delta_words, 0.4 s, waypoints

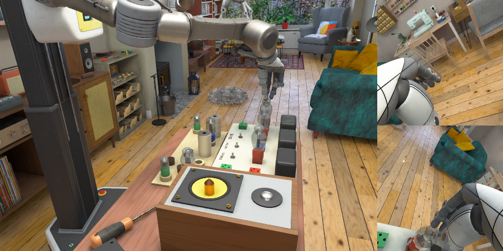R 253 305 919, 0 100 -1, 62 0 78, 5, tips 17 40 134, 26 61 135, 6 61 135, -11 44 72. L 188 91 1268, 0 100 0, -100 0 9, 104, tips 9 10 133, 25 -112 135, 7 -113 135, -11 -113 131. Camera 488, -2 40 92, 100 5 0

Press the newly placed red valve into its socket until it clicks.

R left 2 down 18 tipaway 0 close 1t500501500i500499501m500500500r500500500 L right 0 tipaway 0
